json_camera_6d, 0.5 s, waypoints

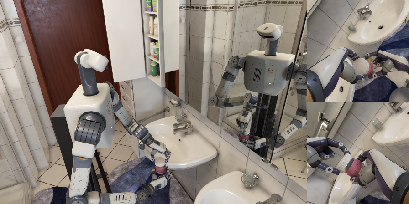R 45 405 1308, 6 -46 89, 100 -2 -8, 57, tips 15 11 124, 23 83 125, 6 82 125, -10 43 56, -22 42 51. L 40 347 1289, 5 89 45, -100 2 8, 55, tips 16 -11 125, 23 -81 125, 6 -80 125, -10 -43 56, -22 -42 50. Base. Camera 1066, -5 -89 -45
{"right": {"position": [0.045, 0.405, 1.308], "rotation": [-0.050, -0.890, -0.453, 0.997, -0.018, -0.075], "gripper": 0.057, "thumb": [0.015, 0.011, 0.124], "index": [0.023, 0.083, 0.125], "middle": [0.006, 0.082, 0.125], "ring": [-0.010, 0.043, 0.056], "little": [-0.022, 0.042, 0.051]}, "left": {"position": [0.040, 0.347, 1.289], "rotation": [-0.065, 0.453, -0.889, -0.997, 0.016, 0.081], "gripper": 0.055, "thumb": [0.016, -0.011, 0.125], "index": [0.023, -0.081, 0.125], "middle": [0.006, -0.080, 0.125], "ring": [-0.010, -0.043, 0.056], "little": [-0.022, -0.042, 0.050]}, "base": [0.000, 0.000, 0.000]}

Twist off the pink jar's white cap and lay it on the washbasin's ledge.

{"right": {"position": [0.045, 0.403, 1.309], "rotation": [-0.051, -0.890, -0.453, 0.997, -0.019, -0.075], "gripper": 0.042, "thumb": [0.019, 0.050, 0.114], "index": [0.022, 0.064, 0.123], "middle": [0.005, 0.063, 0.119], "ring": [-0.010, 0.043, 0.056], "little": [-0.022, 0.042, 0.051]}, "left": {"position": [0.040, 0.347, 1.289], "rotation": [-0.068, 0.459, -0.886, -0.996, 0.013, 0.083], "gripper": 0.041, "thumb": [0.016, -0.048, 0.116], "index": [0.022, -0.061, 0.122], "middle": [0.006, -0.063, 0.121], "ring": [-0.010, -0.042, 0.056], "little": [-0.021, -0.041, 0.051]}, "base": [0.000, 0.000, 0.000]}
